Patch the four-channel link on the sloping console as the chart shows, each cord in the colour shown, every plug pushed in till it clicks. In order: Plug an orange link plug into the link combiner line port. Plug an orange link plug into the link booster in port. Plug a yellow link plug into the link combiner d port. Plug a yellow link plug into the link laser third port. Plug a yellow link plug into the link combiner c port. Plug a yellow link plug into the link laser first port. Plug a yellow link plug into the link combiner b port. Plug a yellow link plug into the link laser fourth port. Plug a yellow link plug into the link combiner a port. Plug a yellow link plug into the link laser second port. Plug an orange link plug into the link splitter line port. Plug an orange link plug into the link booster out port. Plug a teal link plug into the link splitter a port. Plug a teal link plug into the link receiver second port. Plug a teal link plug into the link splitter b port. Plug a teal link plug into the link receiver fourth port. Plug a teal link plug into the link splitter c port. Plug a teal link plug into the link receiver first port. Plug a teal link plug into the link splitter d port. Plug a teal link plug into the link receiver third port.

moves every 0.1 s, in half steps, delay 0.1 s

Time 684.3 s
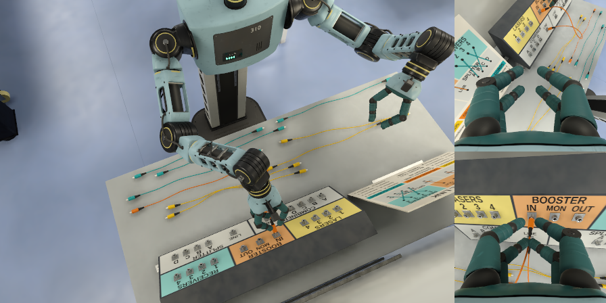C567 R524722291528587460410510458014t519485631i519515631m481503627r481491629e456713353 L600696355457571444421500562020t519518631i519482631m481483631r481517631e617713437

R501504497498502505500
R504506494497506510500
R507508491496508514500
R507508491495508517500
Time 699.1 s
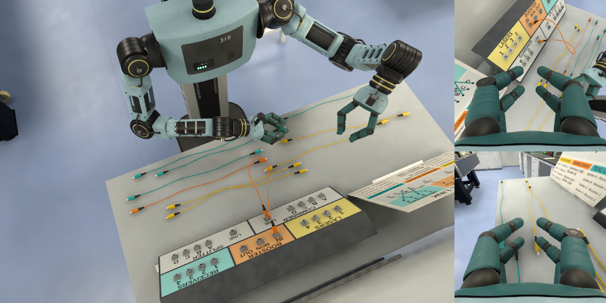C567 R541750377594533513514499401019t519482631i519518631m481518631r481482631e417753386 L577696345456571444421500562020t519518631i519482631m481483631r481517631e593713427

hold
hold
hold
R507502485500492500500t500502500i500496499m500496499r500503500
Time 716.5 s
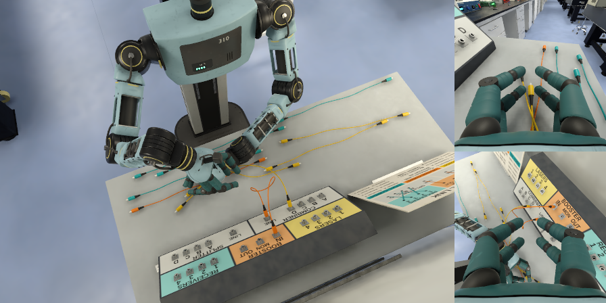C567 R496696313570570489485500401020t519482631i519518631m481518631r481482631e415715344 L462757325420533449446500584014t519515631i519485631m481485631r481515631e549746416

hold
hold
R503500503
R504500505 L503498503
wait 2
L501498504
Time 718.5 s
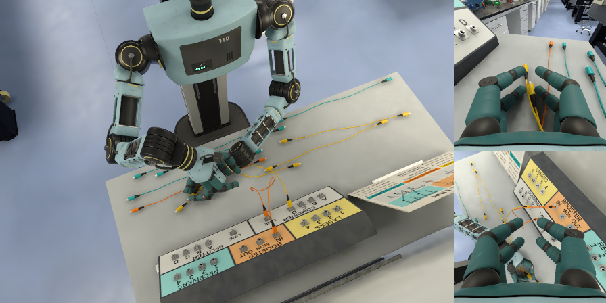C567 R496696314570570489485500401020t519482631i519518631m481518631r481482631e415715344 L462762321422532447444500583014t519515631i519485631m481485631r481515631e546746415

L517482518
hold
hold
hold
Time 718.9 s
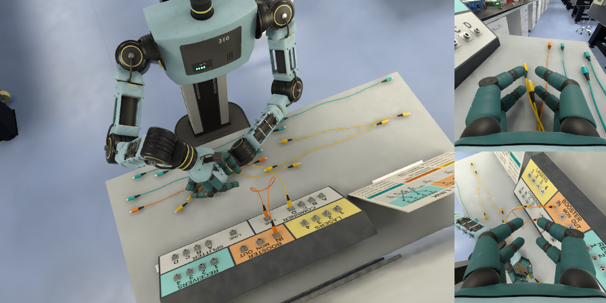C567 R496696314570570489485500401020t519482631i519518631m481518631r481482631e415715344 L464760323422532446444501583014t519515631i519485631m481485631r481515631e548746417

L501498504
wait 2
L496492518
L487486536e508508516
L473474569
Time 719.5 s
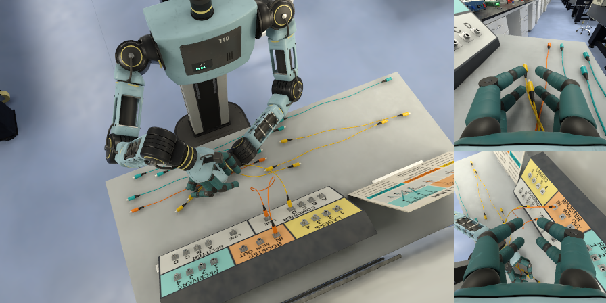C567 R496696314570570489485500401020t519482631i519518631m481518631r481482631e415715344 L464760324422532447444500583014t519515631i519485631m481485631r481515631e549746417

L461464594
L455456613
L453456616500498500500
L460460599
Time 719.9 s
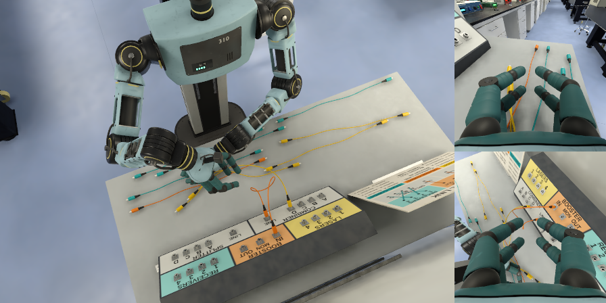C567 R496696314570570489485500401020t519482631i519518631m481518631r481482631e415715344 L458755336422533447444501583014t519515631i519485631m481485631r481515631e548750425

L471470576
L482480546501500502500
hold
hold
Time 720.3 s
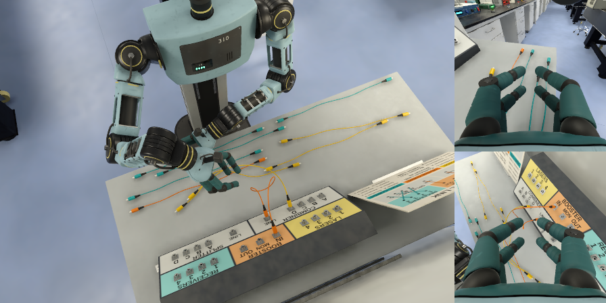C567 R496696314570570489485500401020t519482631i519518631m481518631r481482631e415715344 L453750350423533446443500582014t519515631i519485631m481485631r481515631e545754434

hold
hold
L506504487500498500500
L514510468500494500500
L526518436500490500500
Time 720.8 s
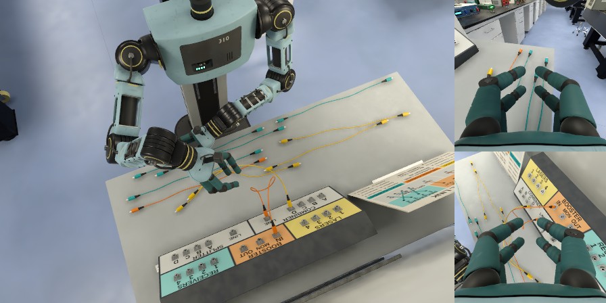C567 R496696314570570489485500401020t519482631i519518631m481518631r481482631e415715344 L453750350422532446443500582014t519515631i519485631m481485631r481515631e544754435

L537524411500484500500
L544528394500480500500
L547530391500480500500
L539526406500482500500e494482453
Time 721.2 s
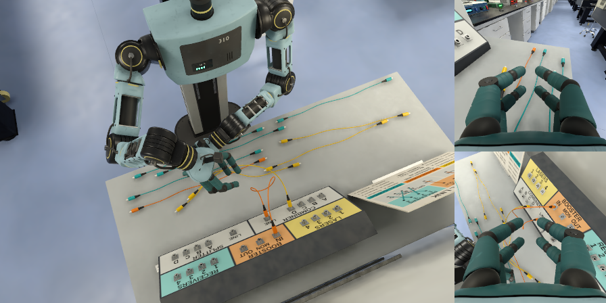C567 R496696314570571489485500401020t519482631i519518631m481518631r481482631e415715344 L457753340426533442438500579014t519515631i519485631m481485631r481515631e544753429

L530518428500486500500
L519510457
hold
L506500494
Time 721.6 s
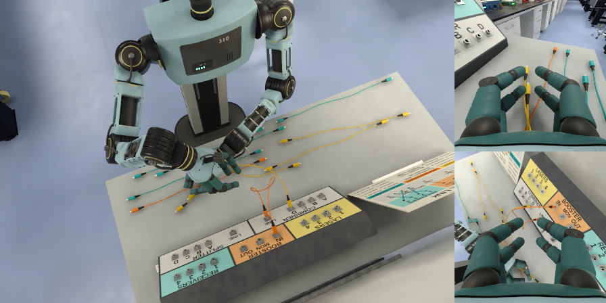C567 R496696313570570489485500401020t519482631i519518631m481518631r481482631e415715344 L463757324431533435431499573014t519515631i519485631m481485631r481515631e543750423

hold
hold
hold
L501482502
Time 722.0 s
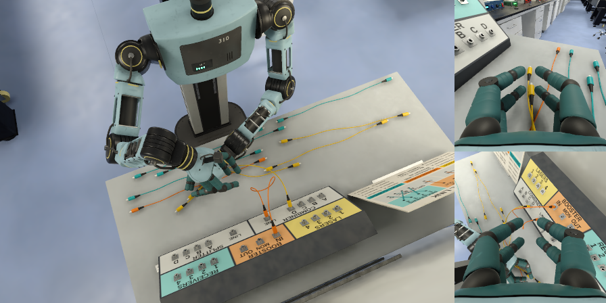C567 R496696314570570489485500401020t519482631i519518631m481518631r481482631e415715344 L464757323432533435431499572014t519515631i519485631m481485631r481515631e543750422

L501464502
L501432502499498498500
L501412504
L501412504
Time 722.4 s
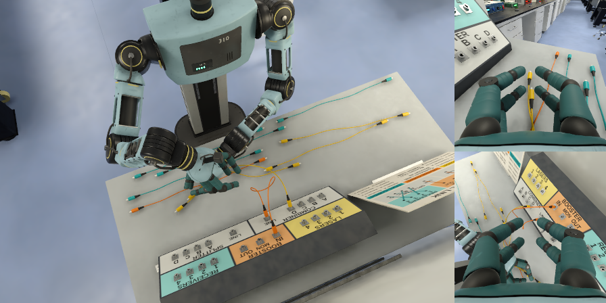C567 R496696314570570489485500401020t519482631i519518631m481518631r481482631e415715344 L463751323432533434430500572014t519515631i519485631m481485631r481515631e542750422

L501428502
L501456502
hold
hold
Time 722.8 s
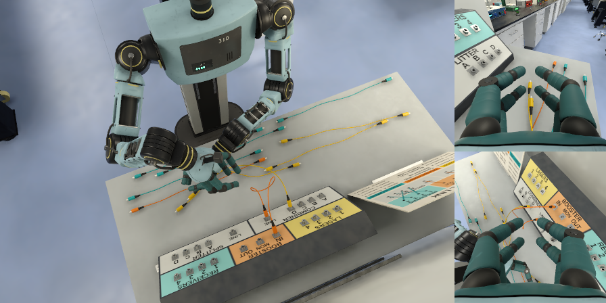C567 R496696314570570489485500401020t519482631i519518631m481518631r481482631e415715344 L463740323433533434430500571014t519515631i519485631m481485631r481515631e541749419

hold
hold
L512498515498500501500
L527498529
L552498554
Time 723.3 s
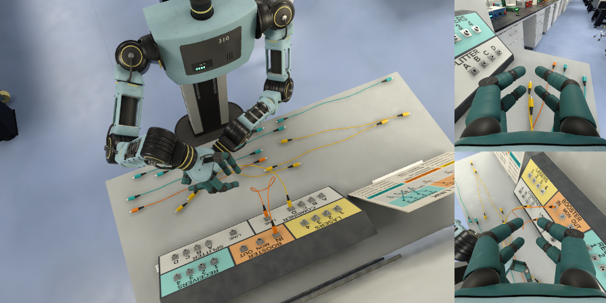C567 R496696314570570489485500401020t519482631i519518631m481518631r481482631e415715344 L464740323433533434430500571014t519515631i519485631m481485631r481515631e541749419

L572498573
L585500587
L588500588
L575500576
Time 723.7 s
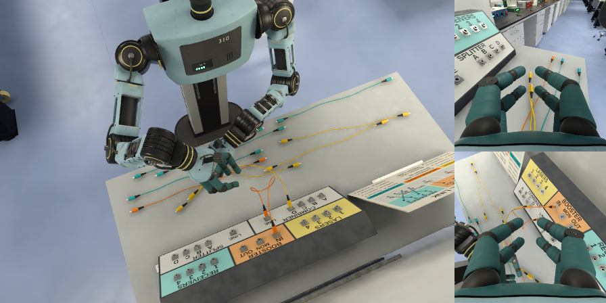C567 R496696314570570489485500401020t519482631i519518631m481518631r481482631e415715344 L474739333433533433430500571014t519515631i519485631m481485631r481515631e550751429

L556498559e560490557
L534500537e542490534
hold
hold
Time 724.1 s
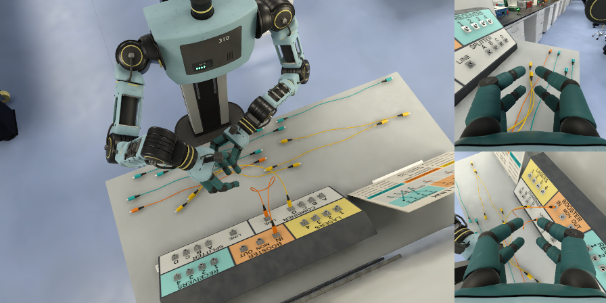C567 R496696314570570489485500401020t519482631i519518631m481518631r481482631e415715344 L484739343433533433430501571014t519515631i519485631m481485631r481515631e560751439

hold
R501498502
hold
L492504496
L481514483
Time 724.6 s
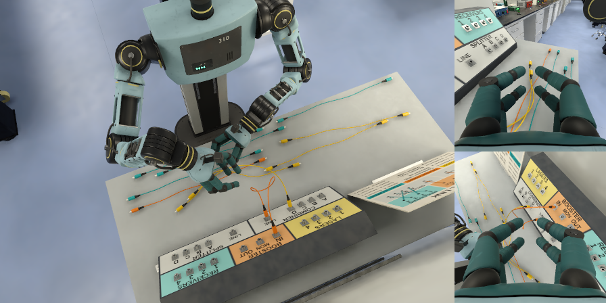C567 R496696314570570489485500401020t519482631i519518631m481518631r481482631e415715344 L485740344433533434430500571014t519515631i519485631m481485631r481515631e561750440

L462530464499498503500
L439548441
L421562426500496500500
L409568415500496500500
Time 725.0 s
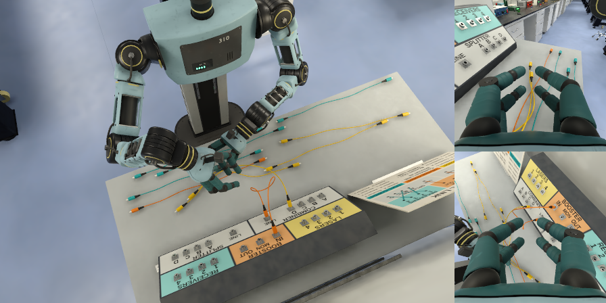C567 R496696314570571489485500401020t519482631i519518631m481518631r481482631e415715344 L480744339433532433430500571014t519515631i519485631m481485631r481515631e556752437

L414564424
L430552439500496500500
L455536461
L476518481
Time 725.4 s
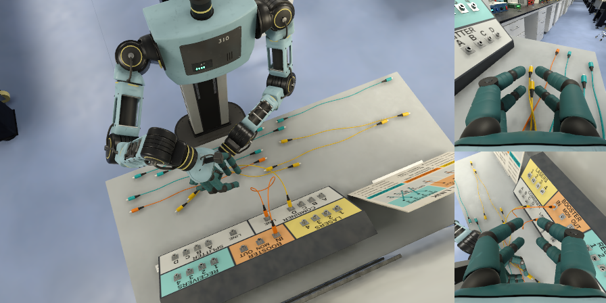C567 R496696313570571489485500401020t519482631i519518631m481518631r481482631e415715344 L467754326434532432428500570014t519515631i519485631m481485631r481515631e543752427

hold
L497500499
hold
hold
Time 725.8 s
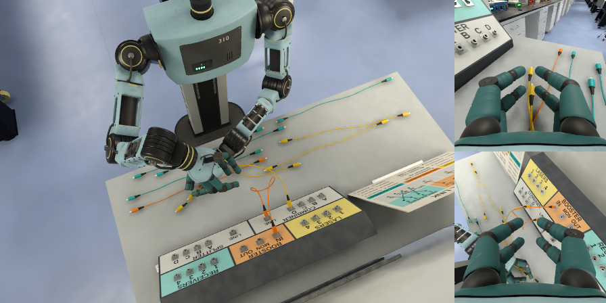C567 R496696314570570489485500401020t519482631i519518631m481518631r481482631e415715344 L464757323434532432428500569014t519515631i519485631m481485631r481515631e540752425

L517496518
L534490537
L563482567
L587476593
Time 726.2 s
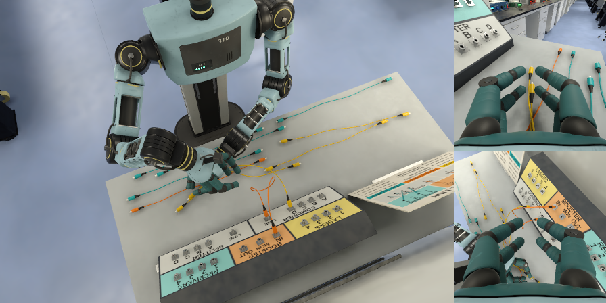C567 R496696313570570489485500401020t519482631i519518631m481518631r481482631e415715344 L465756325435532432428500569014t519515631i519485631m481485631r481515631e541752427

L604472610e602498598
L608470615499500498500e609484602
L589472598e596476587
L567478576e572474568
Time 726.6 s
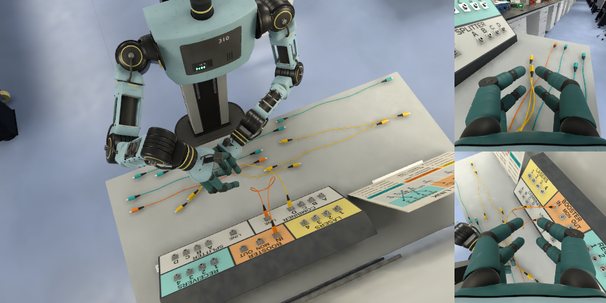C567 R496696314570570489485500401020t519482631i519518631m481518631r481482631e415715344 L481752340435532431427500568014t519515631i519485631m481485631r481515631e555753442

L539486546500502500500
hold
hold
hold
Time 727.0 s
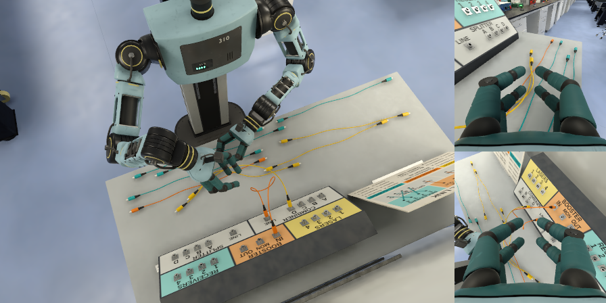C567 R496696314570570489485500401020t519482631i519518631m481518631r481482631e415715344 L489750350435533431427500569014t519515631i519485631m481485631r481515631e565749451

hold
L485504488
L468508469
L438518437500502500500
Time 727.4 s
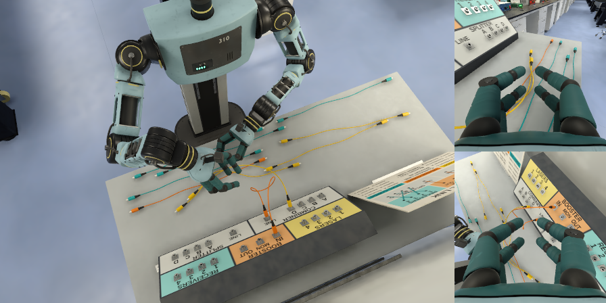C567 R496696314570571489485500401020t519482631i519518631m481518631r481482631e415715344 L489750350435533431428500569014t519515631i519485631m481485631r481515631e565749450

L414524411500504500500
L396528394
L392528391500504500500
L407522409500504500500
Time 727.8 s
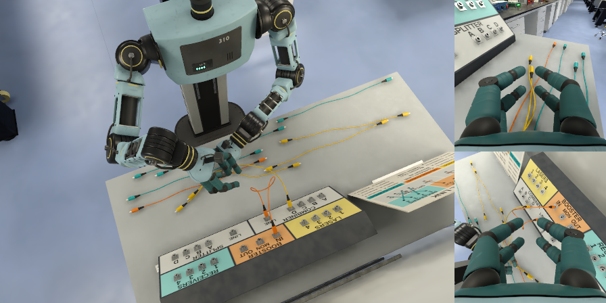C567 R496696313570571489485500401020t519482631i519518631m481518631r481482631e415715344 L475754334433532433429500570014t519515631i519485631m481485631r481515631e554753437

L430516433
L457508462
hold
hold
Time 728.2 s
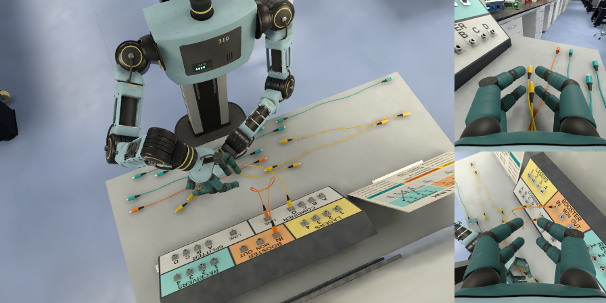C567 R496696313570571489485500401020t519482631i519518631m481518631r481482631e415715344 L464757323432532434430500572014t519515631i519485631m481485631r481515631e543751424

hold
hold
L493498492500502500500
L482498479500504500500
L463498460500510500500
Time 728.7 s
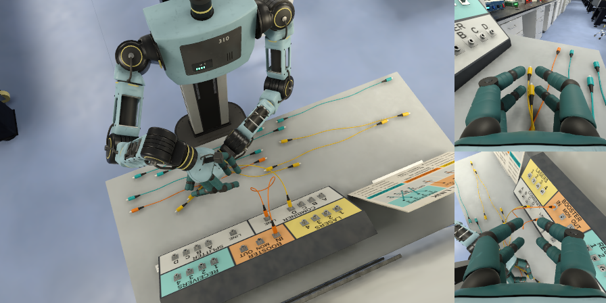C567 R496696314570570489485500401020t519482631i519518631m481518631r481482631e415715344 L463757323432532434430500572014t519515631i519485631m481485631r481515631e542751423

L450498447499512498500
L453498449499512498500
L462498458499510498500
L479498476
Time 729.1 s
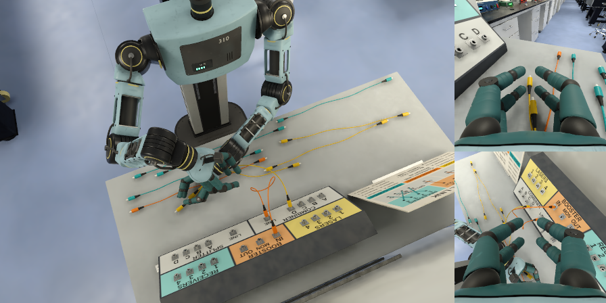C567 R496696313570571489485500401020t519482631i519518631m481518631r481482631e415715344 L457757316429533437434500575014t519515631i519485631m481485631r481515631e538746413

hold
hold
hold
L499498503
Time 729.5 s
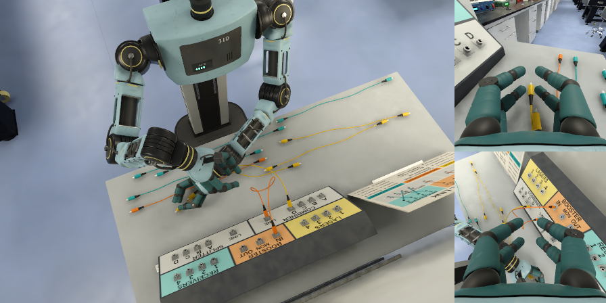C567 R496696314570570489485500401020t519482631i519518631m481518631r481482631e415715344 L454757312427533440437500577014t519515631i519485631m481485631r481515631e536743409

hold
L499506503
L501518502501500502500
L501528502
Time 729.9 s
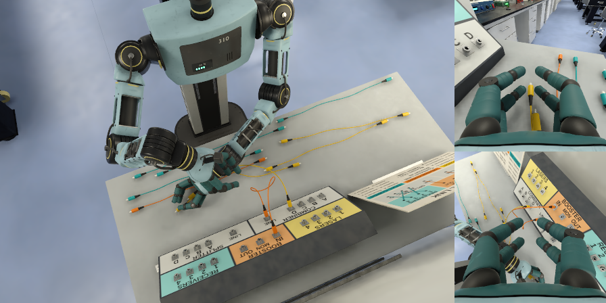C567 R496696313570570489485500401020t519482631i519518631m481518631r481482631e415715344 L453758312427533440436500577014t519515631i519485631m481485631r481515631e536743409

L501530504e504498499
L501526504e504498499
L501522504e501498497
L501514502e499498498
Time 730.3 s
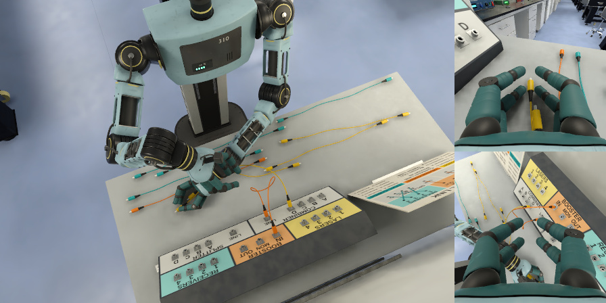C567 R496696313570570489485500401020t519482631i519518631m481518631r481482631e415715344 L453762312427533440437500577014t519515631i519485631m481485631r481515631e536743409

L501508502e499498498
Le499498498
hold
L501502502500500500500
hold
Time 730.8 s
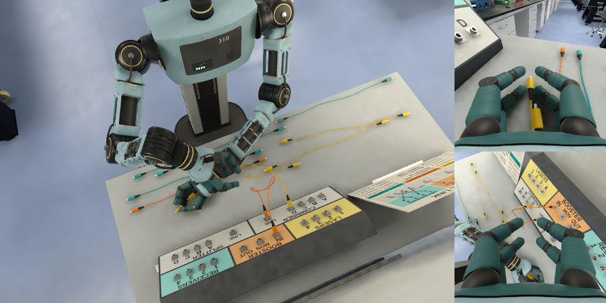C567 R496696314570570489485500401020t519482631i519518631m481518631r481482631e415715344 L453764312427532440436500577014t519515631i519485631m481485631r481515631e536743409

hold
L501502504
L502502506r500499500
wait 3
Lm500509499r500492499
Lm500516494r500484494
Lm500515494r500486494
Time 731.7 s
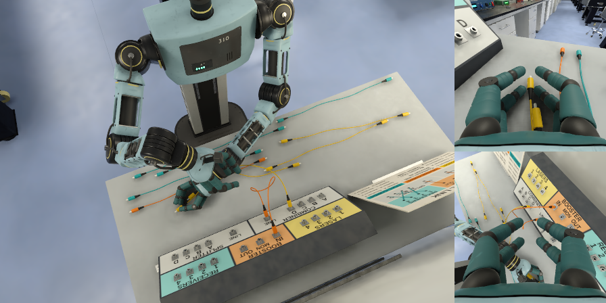C567 R496696314570570489485500401020t519482631i519518631m481518631r481482631e415715344 L453764312427532440436500577014t519515631i519485631m481487631r481512631e536743409

L501502504m499508496r499492496
Lm498507496r499493496
Lm498507497r498493497
Lm498506497r498493497
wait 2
L503492503
L503482503
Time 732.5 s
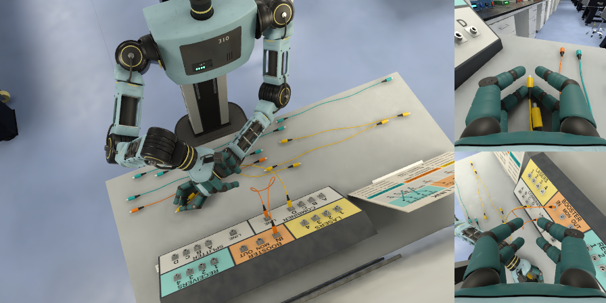C567 R496696314570570489485500401020t519482631i519518631m481518631r481482631e415715344 L453764312427532440436500577014t519515631i519485631m481489630r481509630e536743409

L501464504
L498448507
L489442523500510500500
L478446541498518501500
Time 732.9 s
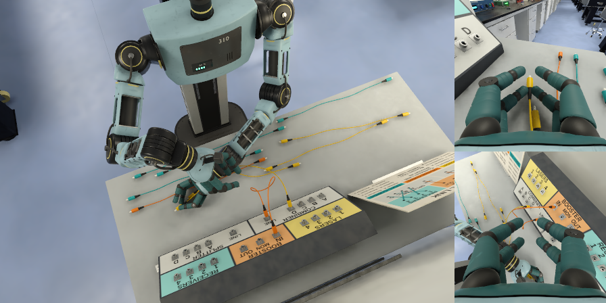C567 R496696313570570489485500401020t519482631i519518631m481518631r481482631e415715344 L453758313427533440437500577014t519515631i519485631m481489630r481509630e536743409

L468462560500528500500
L463482570500532500500
L463506570500534500500
L467526562500530500500
